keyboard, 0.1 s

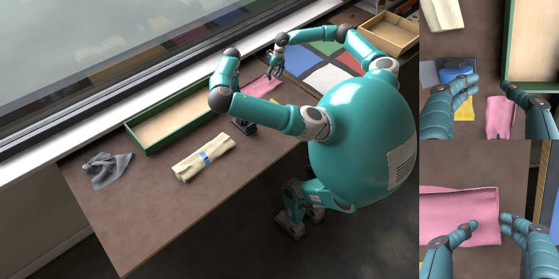R 342 1091 1269, -3 100 -2, 79 3 61, 39, tips 0 -28 146, 12 27 147, -12 27 147. L 81 985 1004, 1 100 0, -58 0 81, 37, tips 0 28 146, 12 -26 147, -12 -26 147. Base. Camera 1119, -2 80 60, 100 2 0

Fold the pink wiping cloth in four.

R> f1
